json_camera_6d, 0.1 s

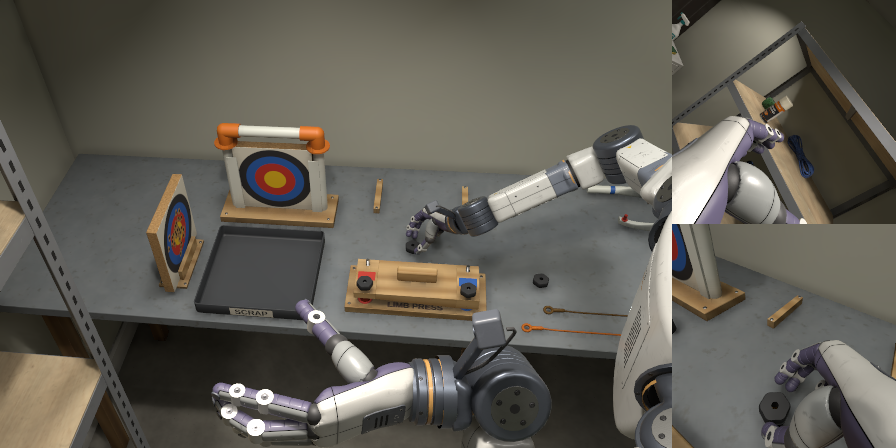R 195 42 1726, -46 69 56, -15 -68 71, 42, tips 15 18 124, 24 75 125, 6 75 125, -10 41 66, -22 39 60. L -63 119 655, -81 -44 38, 58 -59 56, 96, tips 15 12 123, 21 -106 124, 4 -106 125, -13 -107 122, -28 -104 102. Base. Camera 2091, -4 -72 -70
{"right": {"position": [0.195, 0.042, 1.726], "rotation": [-0.877, -0.244, -0.413, -0.146, -0.684, 0.715], "gripper": 0.042, "thumb": [0.015, 0.018, 0.124], "index": [0.024, 0.075, 0.125], "middle": [0.006, 0.075, 0.125], "ring": [-0.010, 0.041, 0.066], "little": [-0.022, 0.039, 0.060]}, "left": {"position": [-0.063, 0.119, 0.655], "rotation": [0.025, -0.679, -0.734, 0.585, -0.585, 0.562], "gripper": 0.096, "thumb": [0.015, 0.012, 0.123], "index": [0.021, -0.106, 0.124], "middle": [0.004, -0.106, 0.125], "ring": [-0.013, -0.107, 0.122], "little": [-0.028, -0.104, 0.102]}, "base": [0.000, 0.000, 0.000]}

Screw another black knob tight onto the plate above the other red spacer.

{"right": {"position": [0.193, 0.050, 1.733], "rotation": [-0.877, -0.245, -0.413, -0.146, -0.684, 0.715], "gripper": 0.035, "thumb": [0.015, 0.021, 0.124], "index": [0.024, 0.070, 0.125], "middle": [0.006, 0.070, 0.125], "ring": [-0.010, 0.041, 0.065], "little": [-0.021, 0.039, 0.060]}, "left": {"position": [-0.063, 0.119, 0.655], "rotation": [0.025, -0.679, -0.734, 0.585, -0.585, 0.562], "gripper": 0.096, "thumb": [0.015, 0.012, 0.123], "index": [0.021, -0.106, 0.124], "middle": [0.004, -0.106, 0.125], "ring": [-0.013, -0.107, 0.122], "little": [-0.028, -0.104, 0.102]}, "base": [0.000, 0.000, 0.000]}
